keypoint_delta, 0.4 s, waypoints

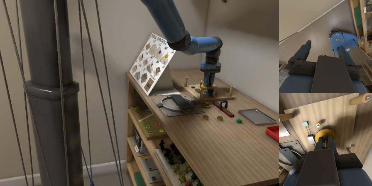R 395 451 1220, 0 100 0, 96 0 28, 19. L -478 393 1318, 0 100 0, 92 0 -40, 94. Base. Camera 1367, 1 39 92, 100 -4 0

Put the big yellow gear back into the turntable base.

R500505499517501506481501496 L500500500 B500500500
